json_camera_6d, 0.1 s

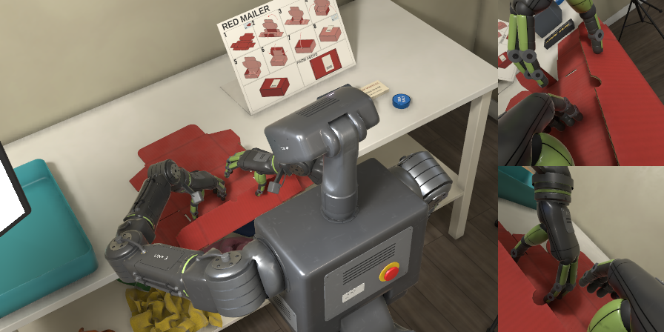R -15 44 1854, -27 55 79, -84 -54 9, 80, tips 17 -1 124, 21 95 125, 4 94 126, -12 95 122, -28 96 107. L -110 108 1881, 8 70 71, -71 54 -45, 81, tips 14 1 124, 21 -94 125, 4 -96 125, -12 -95 122, -28 -95 106. Base. Camera 1391, -9 -71 -69
{"right": {"position": [-0.015, 0.044, 1.854], "rotation": [-0.481, 0.640, -0.600, -0.836, -0.541, 0.093], "gripper": 0.080, "thumb": [0.017, -0.001, 0.124], "index": [0.021, 0.095, 0.125], "middle": [0.004, 0.094, 0.126], "ring": [-0.012, 0.095, 0.122], "little": [-0.028, 0.096, 0.107]}, "left": {"position": [-0.110, 0.108, 1.881], "rotation": [0.695, 0.475, -0.540, -0.715, 0.538, -0.447], "gripper": 0.081, "thumb": [0.014, 0.001, 0.124], "index": [0.021, -0.094, 0.125], "middle": [0.004, -0.096, 0.125], "ring": [-0.012, -0.095, 0.122], "little": [-0.028, -0.095, 0.106]}, "base": [0.000, 0.000, 0.000]}

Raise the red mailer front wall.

{"right": {"position": [0.011, 0.051, 1.824], "rotation": [-0.205, 0.690, -0.694, -0.922, -0.374, -0.099], "gripper": 0.073, "thumb": [0.015, 0.006, 0.125], "index": [0.022, 0.095, 0.125], "middle": [0.004, 0.094, 0.126], "ring": [-0.012, 0.095, 0.122], "little": [-0.028, 0.096, 0.107]}, "left": {"position": [-0.110, 0.118, 1.886], "rotation": [0.691, 0.469, -0.549, -0.719, 0.521, -0.460], "gripper": 0.066, "thumb": [0.016, -0.001, 0.125], "index": [0.021, -0.094, 0.125], "middle": [0.005, -0.092, 0.126], "ring": [-0.012, -0.096, 0.122], "little": [-0.028, -0.096, 0.107]}, "base": [0.000, 0.000, 0.000]}
